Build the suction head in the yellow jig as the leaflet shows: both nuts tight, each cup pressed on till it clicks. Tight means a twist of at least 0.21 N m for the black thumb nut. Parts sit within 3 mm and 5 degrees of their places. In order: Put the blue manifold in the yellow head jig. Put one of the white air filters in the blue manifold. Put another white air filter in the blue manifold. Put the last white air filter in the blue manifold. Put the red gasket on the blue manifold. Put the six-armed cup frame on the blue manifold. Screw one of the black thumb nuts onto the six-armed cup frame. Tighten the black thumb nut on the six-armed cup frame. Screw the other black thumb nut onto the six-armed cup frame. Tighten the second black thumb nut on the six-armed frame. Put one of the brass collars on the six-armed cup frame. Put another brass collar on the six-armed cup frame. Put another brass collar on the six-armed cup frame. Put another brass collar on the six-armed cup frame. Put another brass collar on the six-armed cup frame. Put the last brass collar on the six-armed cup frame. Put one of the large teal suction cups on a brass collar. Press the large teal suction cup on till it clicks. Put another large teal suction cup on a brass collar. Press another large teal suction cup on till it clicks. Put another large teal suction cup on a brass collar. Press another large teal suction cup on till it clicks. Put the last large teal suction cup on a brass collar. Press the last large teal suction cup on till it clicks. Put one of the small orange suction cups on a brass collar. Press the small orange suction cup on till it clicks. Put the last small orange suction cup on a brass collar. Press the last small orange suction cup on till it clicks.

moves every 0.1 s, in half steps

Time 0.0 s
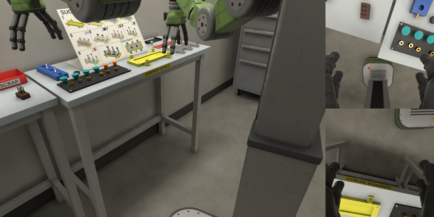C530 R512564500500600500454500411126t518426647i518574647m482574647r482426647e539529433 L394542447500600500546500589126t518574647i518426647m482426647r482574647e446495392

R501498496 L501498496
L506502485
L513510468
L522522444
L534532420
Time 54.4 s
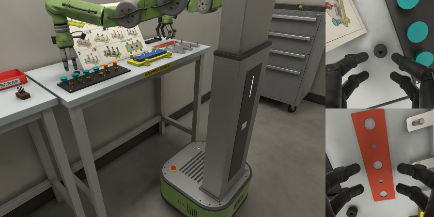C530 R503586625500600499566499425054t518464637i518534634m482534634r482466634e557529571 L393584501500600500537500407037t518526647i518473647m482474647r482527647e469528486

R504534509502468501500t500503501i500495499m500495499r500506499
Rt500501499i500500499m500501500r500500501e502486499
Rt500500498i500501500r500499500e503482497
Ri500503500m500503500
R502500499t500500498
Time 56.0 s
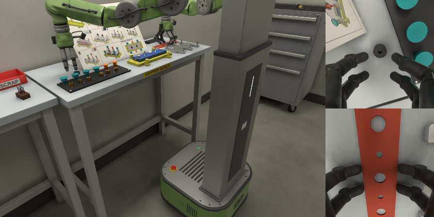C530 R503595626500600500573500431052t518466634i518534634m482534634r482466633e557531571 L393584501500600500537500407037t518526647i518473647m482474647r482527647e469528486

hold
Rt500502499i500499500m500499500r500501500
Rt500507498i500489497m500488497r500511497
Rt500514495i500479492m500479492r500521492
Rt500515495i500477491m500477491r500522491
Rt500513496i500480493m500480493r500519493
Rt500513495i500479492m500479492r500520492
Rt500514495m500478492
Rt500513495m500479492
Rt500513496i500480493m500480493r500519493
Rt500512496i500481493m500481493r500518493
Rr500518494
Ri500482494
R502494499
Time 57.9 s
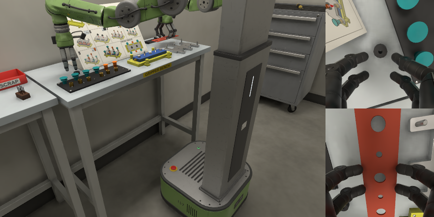C530 R502583621500600500573500431047t518468633i518532633m482532633r482469633e558527569 L393584501500600500537500407037t518526647i518473647m482474647r482527647e469528486

R480456432e506480473 Le498504501
R474466416e507496469
R471476400e508508467
R466484388 Le500496500
R464490379
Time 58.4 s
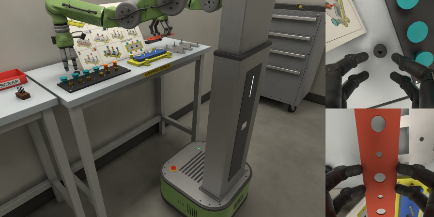C530 R493576596501600500573500431047t518468633i518532633m482532633r482469633e560526560 L393584501500600500537500407037t518526647i518473647m482474647r482527647e469528486

R463494375
R464498373
R462500372
R464502379
R467506391
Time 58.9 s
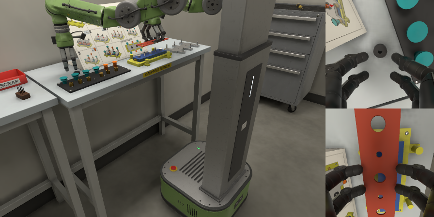C530 R485576567501600501573500431047t518468633i518532633m482532633r482469633e559528553 L393584501500600500537500407037t518526647i518473647m482474647r482527647e469528486

R476514416
R486524448
R495524476
R500512492
hold
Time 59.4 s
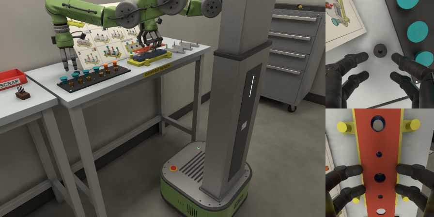C530 R481580554501600500572499431047t518468633i518532633m482532633r482469633e556531551 L393584501500600500537500407037t518526647i518473647m482474647r482527647e469528486

hold
hold
R502500501
R504502501
R504504501
R504508501
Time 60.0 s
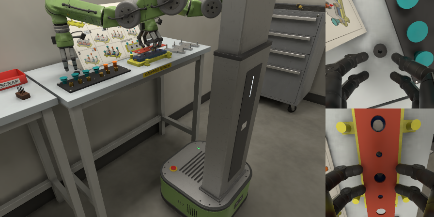C530 R481581554501600500573499431047t518468633i518532633m482532633r482469633e557531551 L393584501500600500537500407037t518526647i518473647m482474647r482527647e469528486

R502510501
R502510501
R502510501
R504510501
R504510499
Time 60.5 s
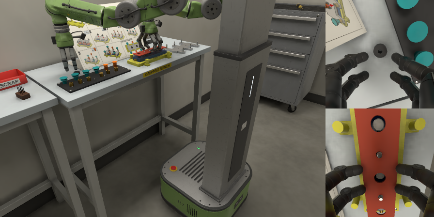C530 R481584555501600500573499431047t518468633i518532633m482532633r482469633e557533551 L393584501500600500537500407037t518526647i518473647m482474647r482527647e469528486

R502510499
R502510501
R504510501
R504510501
R502510499
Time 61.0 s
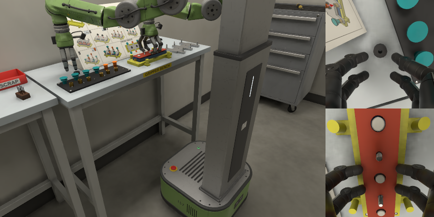C530 R481587555501600499573499431047t518468633i518532633m482532633r482469633e557534551 L393584501500600500537500407037t518526647i518473647m482474647r482527647e469528486

R502508501
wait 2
Rt500509497i500486496m500486496r500513496
Rt500503499i500495499m500495499r500505499
Rt500499501i500500501m500500501r500500501
Rt500498502i500501502m500501502r500499502
Rt500498503i500502504m500502504r500498504
Ri500503504m500503504r500497504
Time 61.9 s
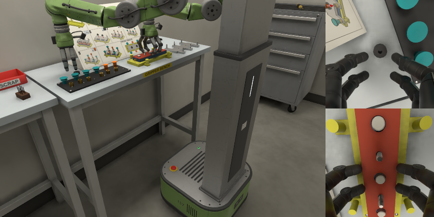C530 R481587555500600499573499431050t518466635i518533635m482533635r482468634e557534551 L393584501500600500537500407037t518526647i518473647m482474647r482527647e469528486

Rt500499502i500503504m500503504r500498504
hold
Rr500500501
Rt500500499
Rt500499500i500499500m500499500
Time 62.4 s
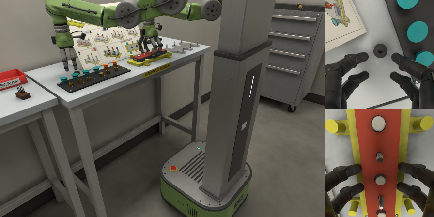C530 R481588555501600500573499431055t518465637i518536638m482536638r482465638e557534551 L393584501500600500537500407037t518526647i518473647m482474647r482527647e469528486

hold
R502496499t500499501i500499499m500499499
R502476499t500500501
R502454501
R502444501t500500501r500500499
R504450501t500499500i500501500m500501500r500499499
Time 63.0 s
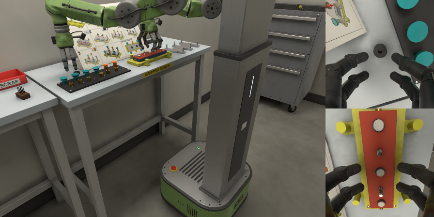C530 R481582555500600500573500431054t518464638i518535638m482535638r482465638e557531551 L393584501500600500537500407037t518526647i518473647m482474647r482527647e469528486

R504468499
Ri500502500m500502500r500498500e498486499 Le498502499
hold
R502500501
Rt500499500r500499500
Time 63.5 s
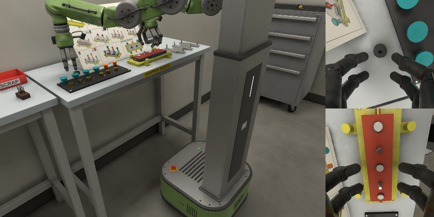C530 R481577555501600500573499431057t518463638i518537638m482537638r482464637e556528551 L393584501500600500537500407037t518526647i518473647m482474647r482527647e469528486

Rt500494503i500505503m500505503r500494503
Rt500483508i500517508m500517508r500483508
Rt500471509i500529509m500529509r500471509
Rt500474506i500527506m500527506r500473506
Rt500480501i500521501m500521501r500479501
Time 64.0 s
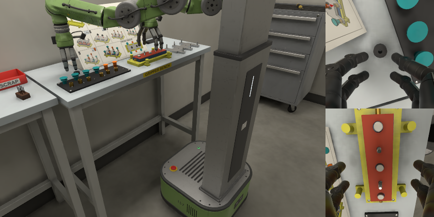C530 R481577555501600500573499431118t518433647i518567647m482567647r482433647e556529551 L393584501500600500537500407037t518526647i518473647m482474647r482527647e469528486

Rr500490500
hold
Ri500501500m500501500
hold
R507498504t500508500i500495500m500495500r500504500
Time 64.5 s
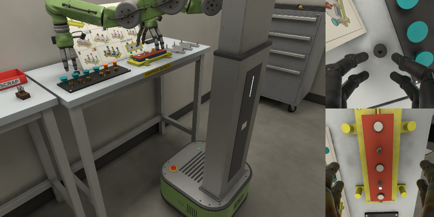C530 R481577555501600500573499431126t518426647i518574646m482574646r482426647e556529551 L393584501500600500537500407037t518526647i518473647m482474647r482527647e469528486

R518498516501498502500t500513500i500489500m500489500r500509500
R533498530t500512500i500488500m500488500r500511500
R553500549502498501500t500508500i500488500m500488500r500511500
R567500565500496500500t500505500i500488500m500488500r500511500
R580500577500494500500t500504500i500488500m500488500r500511500e558508502
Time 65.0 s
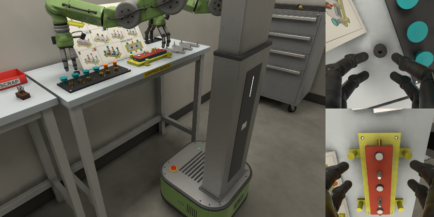C530 R490576564499600500574501433100t518441647i518557647m482558647r482441647e566529552 L393584501500600500537500407037t518526647i518473647m482474647r482527647e469528486

R586500583500494500500t500505500i500488500m500488500r500511500
R590500586501494498500t500506500i500489500m500489500r500511500e550506492
R589498588502494499500t500507500i500495500m500495500r500510500e541502489 Le500494500
R589500588502494499500t500508500i500495500m500495500r500504500e531506486
R586502583501494498500t500509500r500504500e520502487
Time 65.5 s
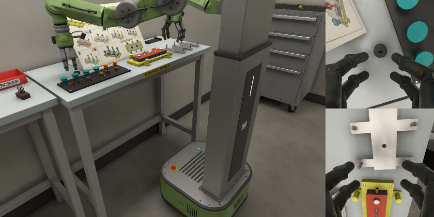C530 R515576589498600500578501437075t518452647i518544647m482544647r482456647e579531549 L393584501500600500537500407037t518526647i518473647m482474647r482527647e469528486

R578508575501494496500t500502500i500490499m500490499r500508499
R563512562t500497500i500499500m500499500r500500499
R544522542502498499500t500501500r500500499
R524526524502498499500t500504499r500497500
R510516509
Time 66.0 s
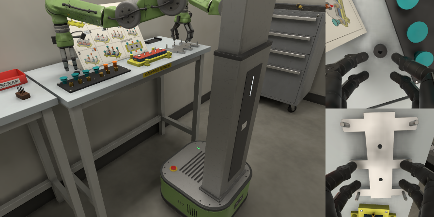C530 R527581601499600500580500440069t518456646i518542647m482542647r482458646e580532547 L393584501500600500537500407037t518526647i518473647m482474647r482527647e469528486

Rt500503500
hold
hold
R504508499
R504520499
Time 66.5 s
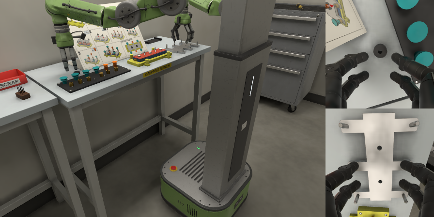C530 R527582601500600500580500440068t518458647i518542647m482542647r482457646e581532547 L393584501500600500537500407037t518526647i518473647m482474647r482527647e469528486

R502528499
R502532499
R502532499
R502528501
R502520501
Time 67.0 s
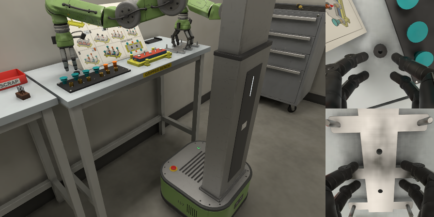C530 R527590601500600500580500440068t518458647i518542647m482542647r482457646e581536546 L393584501500600500537500407037t518526647i518473647m482474647r482527647e469528486

R502516499
R502508499
Rt500499500
hold
Ri500501500
Rt500503500i500497500m500497500r500503500
Rt500508500i500492500m500492500r500509500
Rt500512500i500488500m500488500r500512500
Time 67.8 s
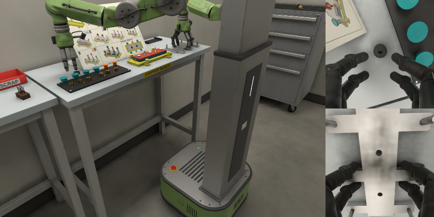C530 R527592601500600500580500440063t518460647i518540647m482540647r482460646e581537546 L393584501500600500537500407037t518526647i518473647m482474647r482527647e469528486

Rt500507499i500489499m500489499r500511499
Rt500521494i500470491m500469491r500530491
Rt500533487i500454480m500455480r500545480
Rt500535486i500453478m500453478r500548478
Rt500532488i500455480m500456480r500545480
Rt500530489i500457481m500457482r500543482
Rt500529490i500458483m500459483r500541484
Rt500528491i500459484m500460484r500540485
Rt500527491i500460484m500461485r500539485
Ri500461485
Rr500538486
R502494501m500462485
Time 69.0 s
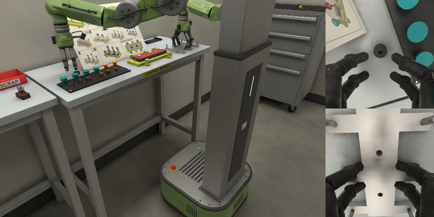C530 R527592601500600500580500440049t519467646i518533646m482533646r482467646e581537546 L393584501500600500537500407037t518526647i518473647m482474647r482527647e469528486

R502478499
R499456498
R491438489500502500500
R481430478
R468436466500502500500
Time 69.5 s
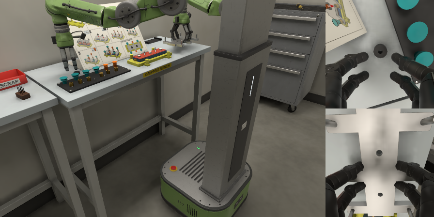C530 R524579598500600501579501439049t519468646i518533646m482533646r482467646e581533547 L393584501500600500537500407037t518526647i518473647m482474647r482527647e469528486

R455450454500504500500
R439464437498504499500
R426472424498504499500
R415480413500506500500
R408488407499506502500
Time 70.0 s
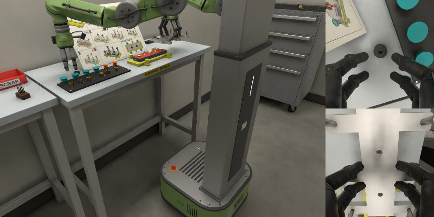C530 R505572579501600501576500435049t519468646i518533646m482533646r482467646e575530551 L393584501500600500537500407037t518526647i518473647m482474647r482527647e469528486

R406494402498506501500
R407496402498506501500
R413498410499506502500
R425504422
R449516446497502503500
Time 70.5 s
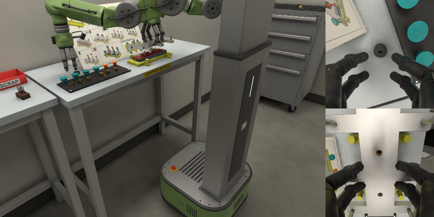C530 R483573557501600501574500432049t519468646i518533646m482533646r482467646e558532552 L393584501500600500537500407037t518526647i518473647m482474647r482527647e469528486

R473524471497502503500
R493518490
R501504498
hold
hold
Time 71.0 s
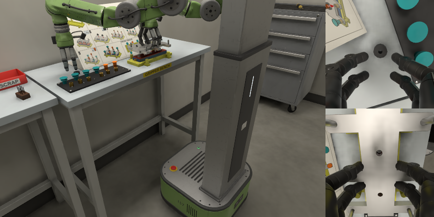C530 R481577554500600500573500432049t519468646i518533646m482533646r482467646e555535551 L393584501500600500537500407037t518526647i518473647m482474647r482527647e469528486

hold
R501498498
R501500498
R502504501
R504506501
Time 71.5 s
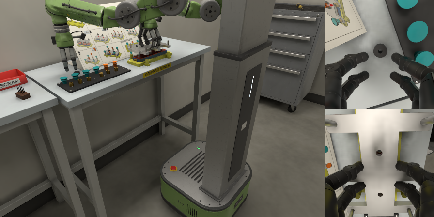C530 R480578554500600500573500432049t519468646i518533646m482533646r482467646e555535551 L393584501500600500537500407037t518526647i518473647m482474647r482527647e469528486

R504506501e500500500
R502506499e498500499
R502508499
R502508499
R502506501
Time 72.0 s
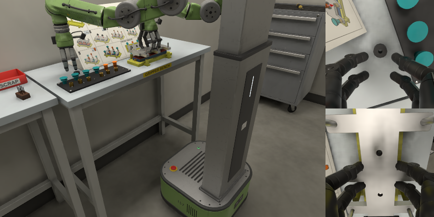C530 R480581554500600500573500432049t519468646i518533646m482533646r482467646e555536551 L393584501500600500537500407037t518526647i518473647m482474647r482527647e469528486

R504506501
R504506501
R502508499
R502508499t500526492m500462486
R502506499
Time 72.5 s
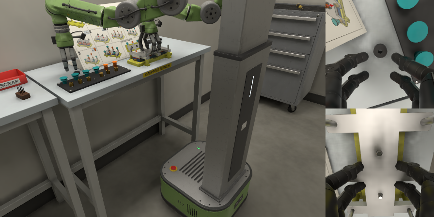C530 R480584554500600500573500432049t519467646i518533646m482533646r482467646e556538551 L393584501500600500537500407037t518526647i518473647m482474647r482527647e469528486

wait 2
R504502501t500520495i500470491m500471491r500529491
Rt500507499i500489498m500490498r500510498
Rt500499500i500501500m500501500r500499500
Rt500499500i500501500m500501500r500499500
Rt500499500i500501500m500501500r500499500
Rt500498500i500502500m500502500r500498500
Rt500494500i500505500m500506500r500495500
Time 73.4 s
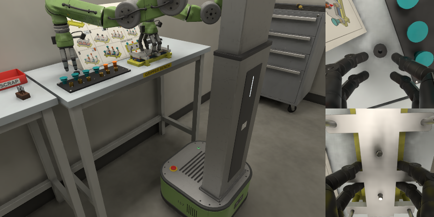C530 R480584554500600500573500432056t519464646i518536646m482536646r482464646e556538551 L393584501500600500537500407037t518526647i518473647m482474647r482527647e469528486

Rt500493500i500506500m500507500r500493500
R502498501t500495501m500507501r500493501
Rm500506501r500494501
hold
Rt500501500i500501501
Rr500499500
Rt500503499i500495500m500496500r500504500
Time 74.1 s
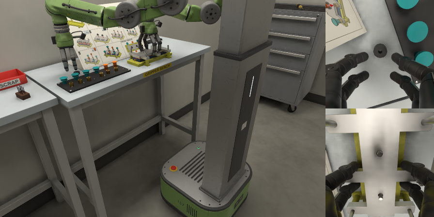C530 R480584554500600500573500432067t519459647i518542647m482543647r482457647e556538551 L393584501500600500537500407037t518526647i518473647m482474647r482527647e469528486

R504496499t500507499i500489499m500490499r500510499
R504486499t500509499i500486498m500486498r500514498
R502472501t500505500i500493499m500490499r500510499
R502456501t500505500i500493500m500494500r500506500
R502450501t500497501i500503501m500503501r500498501
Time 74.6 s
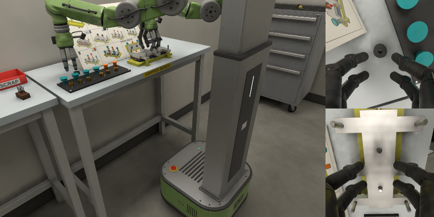C530 R480579554500600500573500432047t519467646i518530646m482531646r482469646e555536551 L393584501500600500537500407037t518526647i518473647m482474647r482527647e469528486

R502454499t500494501i500509501m500508501r500492501
R502466499t500492501i500511501m500510501r500490501
R502480501t500495500i500508500m500507500
hold
hold
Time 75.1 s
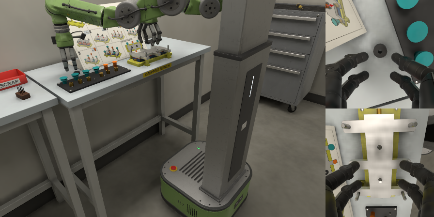C530 R480572554500600500573500432065t519460647i518541647m482541647r482459647e554532551 L393584501500600500537500407037t518526647i518473647m482474647r482527647e469528486

hold
R507498519500492500500t500503500i500497500m500497500r500503500
R509498542500480500500t500508500i500491500m500491500r500508500
R510500572500462500500t500512500i500488500m500488500r500512500
R514500596500446500500t500511500i500488500m500488500r500512500
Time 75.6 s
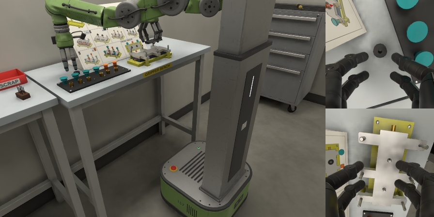C530 R482572565500600500585500447048t519469647i518532647m482532647r482468647e555530553 L393584501500600500537500407037t518526647i518473647m482474647r482527647e469528486

R517498613500428500500t500509498i500487497m500487497r500513497
R517498621502414501500t500502500i500499500m500499500r500502500
R515498627501406502500t500505499i500494499m500494499r500506499
R511498626501402502500t500499501i500502501m500502501r500498501
R501498619502406501500
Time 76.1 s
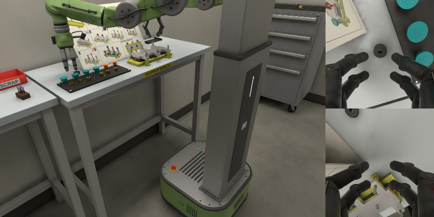C530 R484572597500600499597500524034t519475646i518525646m482525646r482475646e553524562 L393584501500600500537500407037t518526647i518473647m482474647r482527647e469528486

R490498607502412501500i500502501m500502501
R469498591502422501500
R454498574503432503500
R448498551503446503500
R452504530501456502500
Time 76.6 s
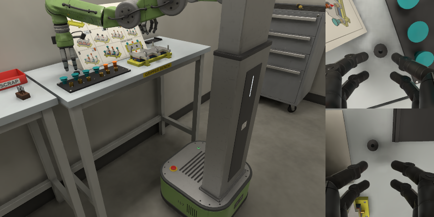C530 R474572617501600499565500576037t519474647i518527647m482526647r482474646e540516574 L393584501500600500537500407037t518526647i518473647m482474647r482527647e469528486

R465526513501460502500
R479550502501464502500
R490556497501470502500
R497544497501478502500
R501524498501488502500
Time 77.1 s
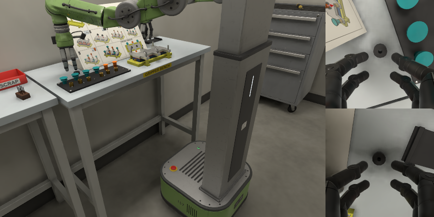C530 R470583618500600499543500591037t519474647i518527647m482526647r482474646e535518577 L393584501500600500537500407037t518526647i518473647m482474647r482527647e469528486

R502508499
hold
hold
R502510499500506500500
R501522498500510500500
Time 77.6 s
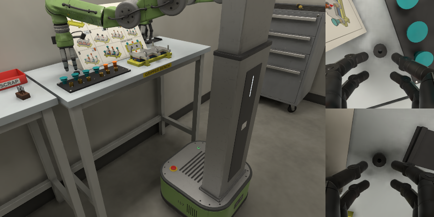C530 R470585618500600500544500590037t519474647i518527647m482526647r482474646e536519577 L393584501500600500537500407037t518526647i518473647m482474647r482527647e469528486

R501530498500508500500
R502530499500506500500
R504524499
R504516499
R504508499
